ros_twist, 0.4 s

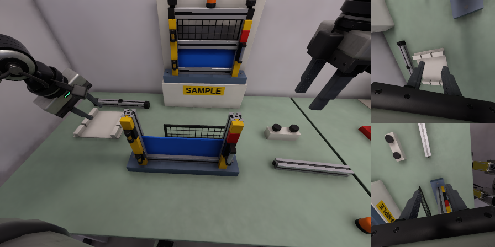R 432 -166 309, 0 0 -100, -99 -17 0, 52. L 377 391 193, 42 0 -91, -86 31 -40, 37. Base. Head 15 45. Camera 119 21 478, 68 18 -71, 26 -97 0

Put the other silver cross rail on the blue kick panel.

right_twist: {linear: {x: 0.043, y: -0.196, z: -0.153}, angular: {x: 0.00, y: 0.00, z: -0.03}}
right_gripper: {position: 0.052}
left_twist: {linear: {x: 0.000, y: 0.000, z: 0.000}, angular: {x: 0.00, y: 0.00, z: 0.00}}
left_gripper: {position: 0.037}
cmd_vel: {linear: {x: 0.000, y: 0.000}, angular: {z: 0.000}}
head: {pan: 0.00, tilt: 0.00}
